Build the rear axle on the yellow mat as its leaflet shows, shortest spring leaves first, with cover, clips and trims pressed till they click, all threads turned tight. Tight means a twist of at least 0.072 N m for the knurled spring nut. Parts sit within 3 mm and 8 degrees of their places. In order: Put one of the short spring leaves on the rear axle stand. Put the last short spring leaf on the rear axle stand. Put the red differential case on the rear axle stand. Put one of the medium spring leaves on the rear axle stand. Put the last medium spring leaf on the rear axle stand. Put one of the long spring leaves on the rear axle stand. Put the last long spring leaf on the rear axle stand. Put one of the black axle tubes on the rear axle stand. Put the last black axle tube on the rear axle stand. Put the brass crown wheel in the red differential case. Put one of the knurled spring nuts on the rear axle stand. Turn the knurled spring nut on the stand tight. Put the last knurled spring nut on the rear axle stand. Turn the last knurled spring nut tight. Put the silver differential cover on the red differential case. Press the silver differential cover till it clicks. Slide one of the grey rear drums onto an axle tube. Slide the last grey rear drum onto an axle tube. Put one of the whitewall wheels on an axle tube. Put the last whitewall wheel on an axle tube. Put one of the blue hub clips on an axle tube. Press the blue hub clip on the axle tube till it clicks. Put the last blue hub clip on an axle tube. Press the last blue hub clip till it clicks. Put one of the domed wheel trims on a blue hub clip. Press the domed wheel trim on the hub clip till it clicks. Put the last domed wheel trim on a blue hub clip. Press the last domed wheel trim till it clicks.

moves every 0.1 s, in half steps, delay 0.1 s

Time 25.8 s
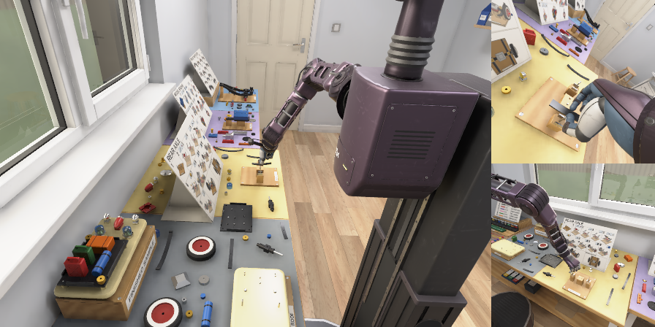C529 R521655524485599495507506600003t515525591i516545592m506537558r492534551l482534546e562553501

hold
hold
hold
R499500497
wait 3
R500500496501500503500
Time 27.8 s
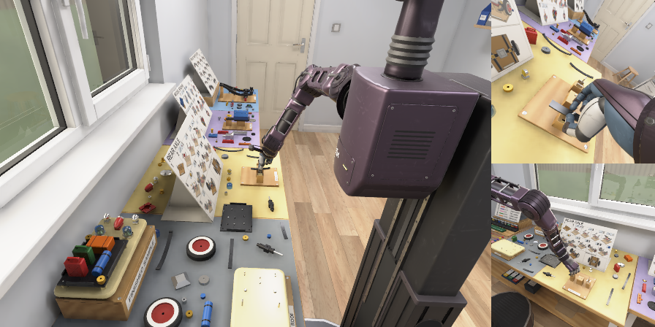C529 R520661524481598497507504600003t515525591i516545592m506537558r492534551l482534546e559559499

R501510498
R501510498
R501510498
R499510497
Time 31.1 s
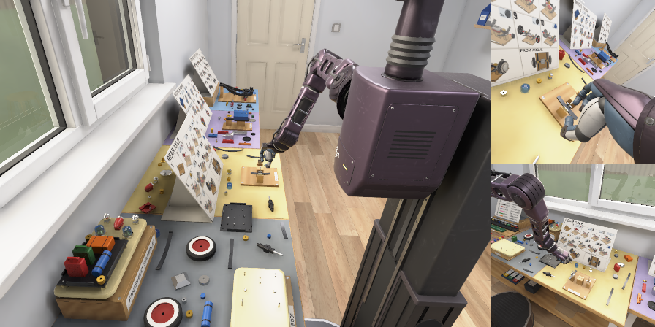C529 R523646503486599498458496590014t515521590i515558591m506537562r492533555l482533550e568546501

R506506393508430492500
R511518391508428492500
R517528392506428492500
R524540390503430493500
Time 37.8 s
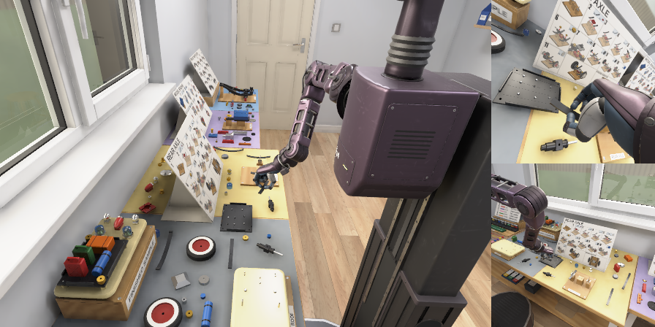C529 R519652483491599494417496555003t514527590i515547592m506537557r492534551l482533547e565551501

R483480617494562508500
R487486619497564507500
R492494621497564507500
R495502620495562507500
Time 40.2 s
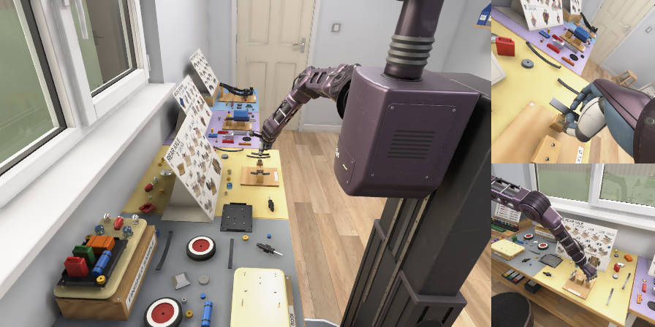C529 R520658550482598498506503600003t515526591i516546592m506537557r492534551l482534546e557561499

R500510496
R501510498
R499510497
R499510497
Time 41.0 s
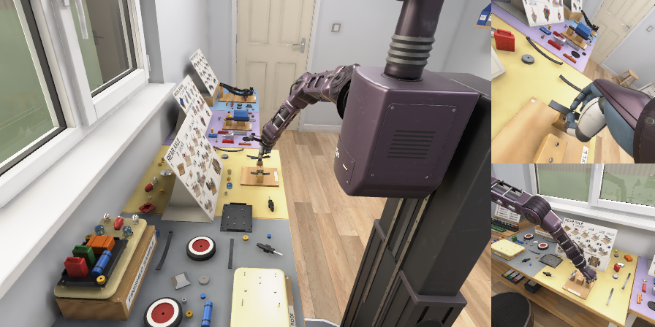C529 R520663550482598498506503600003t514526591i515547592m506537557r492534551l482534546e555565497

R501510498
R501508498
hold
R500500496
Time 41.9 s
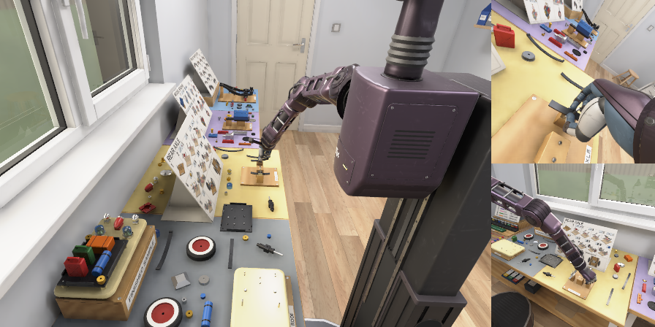C529 R520665549482598498506503600003t514526591i515547592m506537557r492534551l482534546e554567497

Rt500496500i500504500
Rt500494500i499508500m500500501
Rt500498500m500500503r500500502l500500501
Rt500501500m500500504r500499502
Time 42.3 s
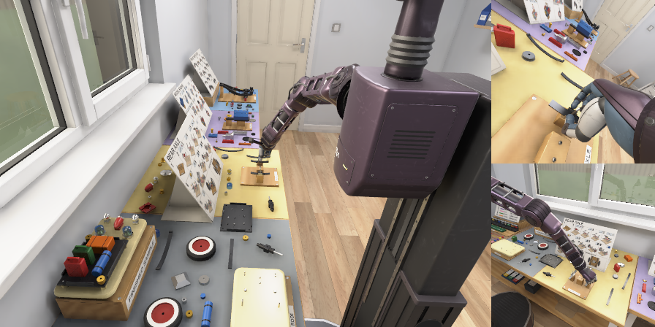C529 R520665549482598498506503600010t514522591i515552592m506537558r492534551l482534546e554567497

Rr500499504
R501494498m500500502r500500502l500500501
R501478498r499500502l500499503
R502462496
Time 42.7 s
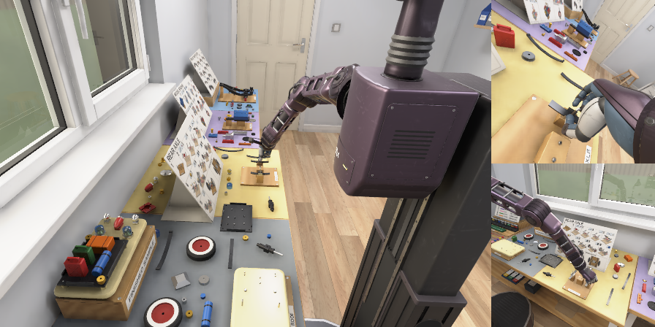C529 R520664549482598498506503600009t514524591i514555592m506536561r492534555l482534547e555565497

R508450497r500500501
R515448496
R517458496
R517472496m500500501
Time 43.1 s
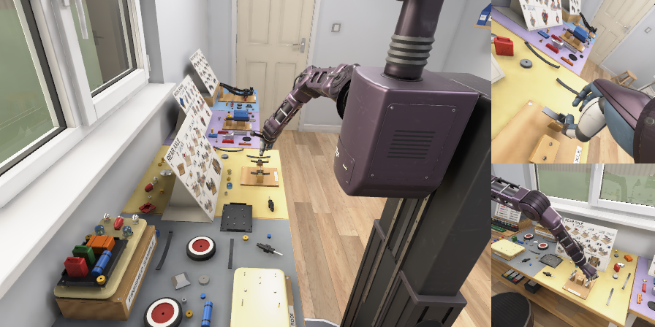C529 R522654549482598499507502600009t514524591i514555592m506536562r492534556l482533550e561556500

R510486498
R503496497
hold
hold
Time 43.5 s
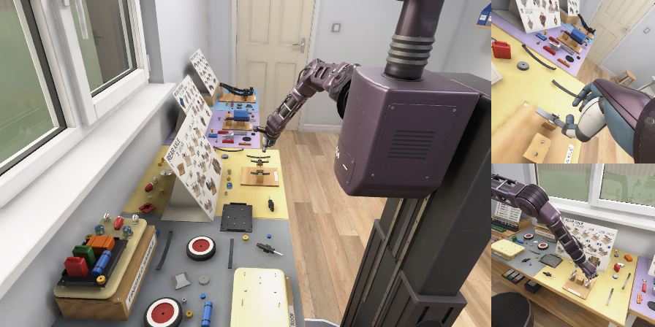C529 R524652549482598498506503600009t514524591i514555592m506536562r492534556l482533550e562554500

hold
Rt500497505i500505506m499500506
Rt500486512i500517512m499504521
Rt500474513i502528512m499524537
Rt499472508i503528505m498544535
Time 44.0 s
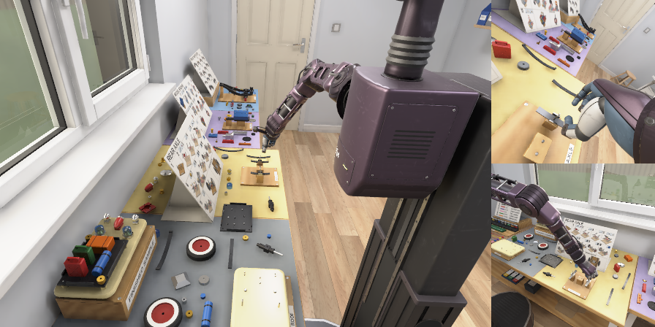C529 R524652549482598498506503600023t514516599i514567602m506537577r492534556l482533550e562554500

Rt498479501i505516500m499543522
Ri504506499m503532506
Rt499495499m502516500
hold
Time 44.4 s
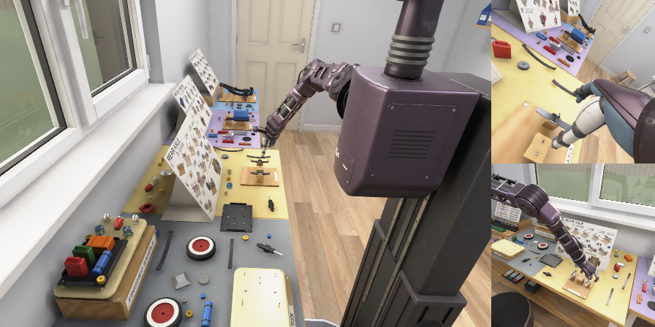C529 R524652549482598498506503600081t513491603i519588605m504585606r492534556l482533550e562554500

hold
R512476497498506499500t500511502i500495501m500490500
R527450494495514498500t500509502i500495501
R548424491492524499500t500508501i500496500m500496500
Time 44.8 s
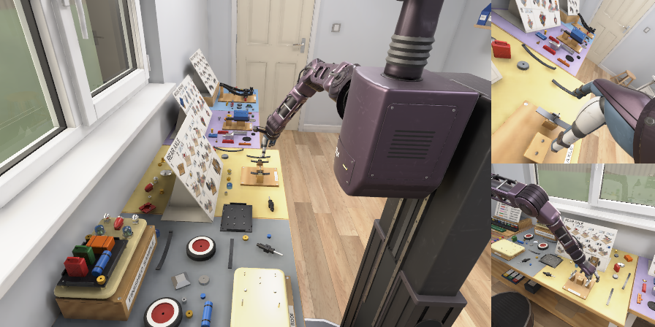C529 R526649549482598498510504599077t513494604i519584606m505584606r492534556l482533550e565549501

R560412483488532501500i501501499m500497500
R560402472487538501500i501503498e562418492
R551400463489538500500i501503498e566426485
R538400453496536498500i500503498e559430480
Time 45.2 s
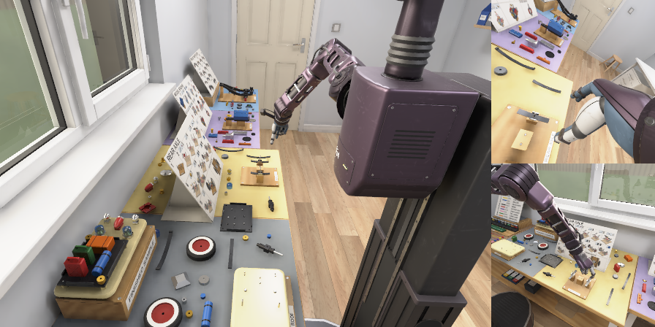C529 R537630545481598495533511594067t513500605i520579607m505579606r492534556l482533550e578532499

R524408445502530496500i500503498
R514428449503522497500t500503500i500506498m500498499r500500499
R505454463503514497500t500500499i500505498m500500499r499500500
R501476478503508499500i500503498
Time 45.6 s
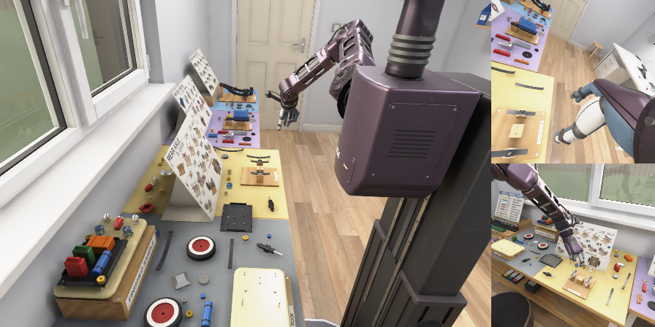C529 R542613535482598500550509586065t513501605i519580607m505578605r492534555l482533550e586522496

Rt500499500i500502499
Ri501502498
Rr501500500
B501500501
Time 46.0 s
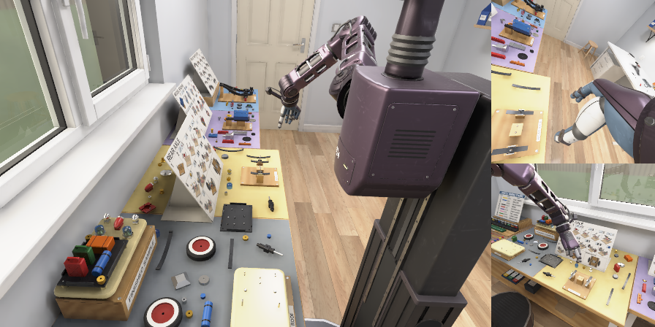C529 R543611534482598501552508585067t513500605i520580607m505579605r491534555l482533550e586522495

Ri500498499 B505504508
B514511522
B524519538
B532526553
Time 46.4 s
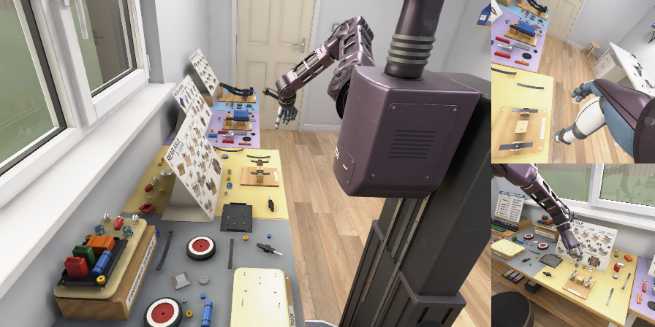C529 R533611530482598500549509587066t513500605i520579605m505579605r492534555l482533550e573522491

B537530562
B542534568
B543535570
B542535569
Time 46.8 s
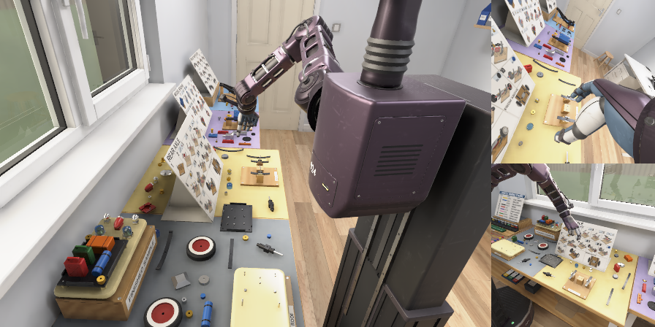C529 R488611503482598497531509595066t513500605i520579605m505579605r492534555l482533550e535521473

B537531562
B531526552
B524519539
B515511524
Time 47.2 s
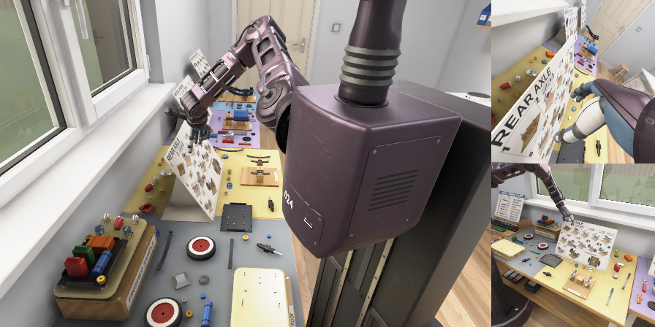C529 R453611471484598494514508599066t513500605i520579605m505579605r492534555l482533550e507522452

hold
hold
hold
hold
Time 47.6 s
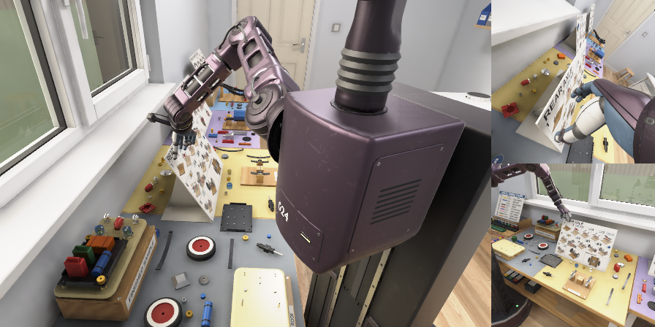C529 R449611467484598493512509599066t513500605i520579605m505579605r492534555l482533550e505522450

hold
hold
hold
hold
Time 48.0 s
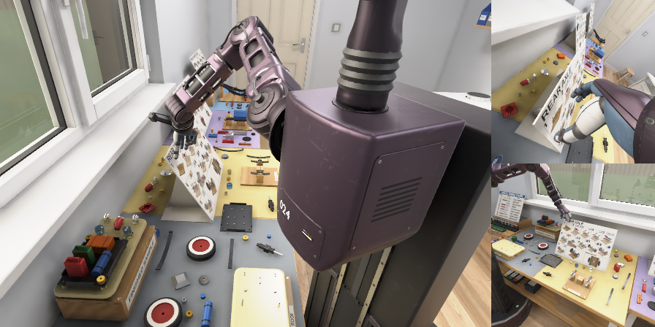C529 R449611467483598494512508599066t513500605i520579605m505579605r492534555l482533550e505522450

hold
hold
R484482506503496500500
R465464517505492503500
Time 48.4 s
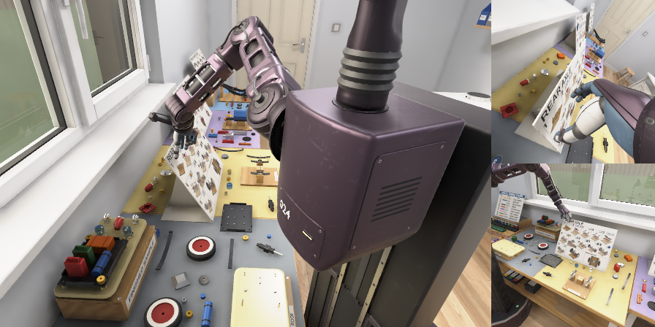C529 R449611467483598494511508599066t513500605i520579605m505579605r492534555l482533550e505521450

R447440525508488506500
R436422527512488508500
R429408525515486508500
R428404521515486508500
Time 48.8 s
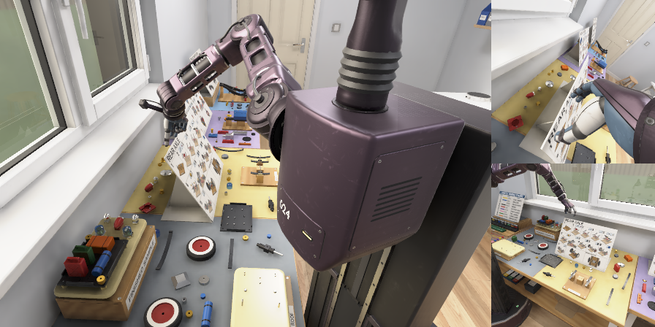C529 R437597473480598499503502600066t513500605i520579605m505579605r492534555l482533550e504520450

R422402515517482507500
R420406506521478506500
R422412496524472503500
R427420487524468500500
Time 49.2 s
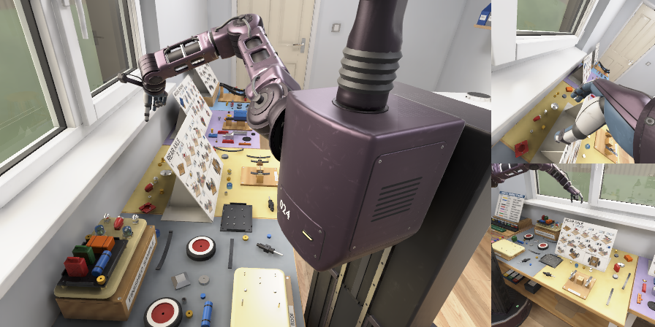C529 R420577476476597508489489599066t513500605i520579605m505579605r492534555l482533550e500520449

R447440482517472498500
R467456484511480498500
R484476488
hold
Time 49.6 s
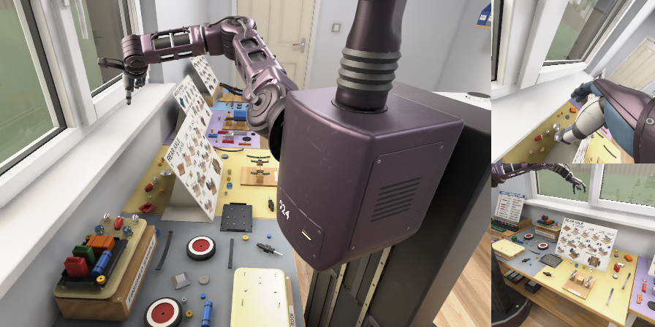C529 R410565474475596514471479593066t513500605i520579605m505579605r492534555l482533550e497521448

R500498497501498502500
hold
hold
R500500497
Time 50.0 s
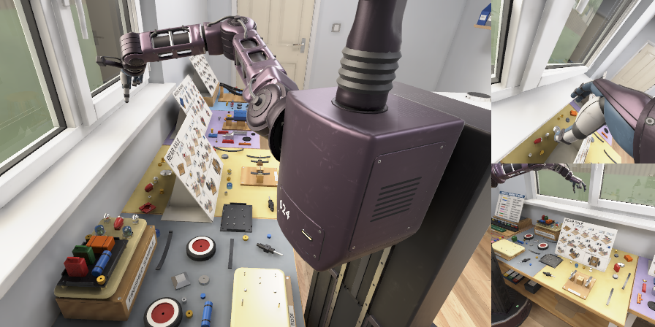C529 R410565474475596515470478593066t513500605i520579605m505579605r492534555l482533550e497521448

R500508497e498514501
R500524497e498528501
R500540497e497540500
R500550497e497546500
